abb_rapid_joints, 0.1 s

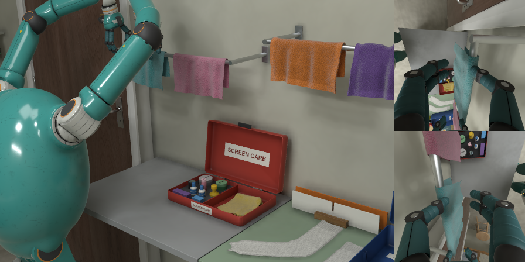R joints 140 51 -83 72 116 -104 -126, 469 -98 552, 26 0 -96, -96 0 -26, 39, tips 0 -28 146, 12 28 147, -12 28 147. L joints 147 49 -99 69 -55 97 48, 480 97 556, 26 0 -96, 96 0 26, 40, tips 0 29 146, 12 -28 147, -12 -28 147. Torso joints 479. Base. Camera -823 -1491 846, 70 64 -31, 67 -74 -4
T_ROB_R: MoveAbsJ [139.7,50.8,-83.5,72.4,116.0,-103.6,-125.7], vmax, fine, tool0;
T_ROB_R: g_MoveTo 38.7;
T_ROB_R: Set_thumb [0.0,-28.0,145.5];
T_ROB_R: Set_index [11.5,27.6,146.8];
T_ROB_R: Set_middle [-11.5,27.9,146.8];
T_ROB_L: MoveAbsJ [147.4,49.1,-98.9,68.6,-55.0,97.2,48.0], vmax, fine, tool0;
T_ROB_L: g_MoveTo 40.2;
T_ROB_L: Set_thumb [0.0,29.4,145.5];
T_ROB_L: Set_index [11.5,-28.0,146.9];
T_ROB_L: Set_middle [-11.5,-27.8,146.7];
Set_torso [478.8];
Set_base [0.0,0.0,0.0];

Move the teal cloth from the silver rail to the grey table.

T_ROB_R: MoveAbsJ [139.7,50.6,-83.5,71.8,115.9,-103.7,-126.1], vmax, fine, tool0;
T_ROB_R: g_MoveTo 40.8;
T_ROB_R: Set_thumb [0.0,-30.2,146.1];
T_ROB_R: Set_index [11.5,28.0,146.9];
T_ROB_R: Set_middle [-11.5,27.6,146.8];
T_ROB_L: MoveAbsJ [147.2,48.9,-98.9,68.3,-55.0,97.3,47.7], vmax, fine, tool0;
T_ROB_L: g_MoveTo 39.6;
T_ROB_L: Set_thumb [0.0,29.3,145.6];
T_ROB_L: Set_index [11.5,-27.2,146.9];
T_ROB_L: Set_middle [-11.5,-27.0,146.6];
Set_base [0.0,-0.1,0.0];
